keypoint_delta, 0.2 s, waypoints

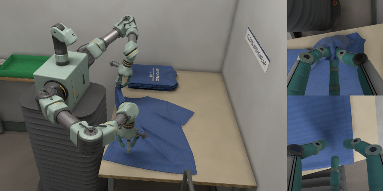R -40 1052 1011, 0 100 0, -81 0 -58, 35, tips 0 -26 146, 22 13 146, -22 12 146. L -107 957 1438, -27 96 2, -27 -9 96, 4, tips 0 6 147, 10 -8 147, -8 -7 147. Base. Camera 1936, 2 58 81, 100 -4 0

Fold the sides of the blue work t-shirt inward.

R473504498509500493490500508t500499500i500500500m500500500 L500500500492497528508503472t500472480i469520472m531521472 B500500500
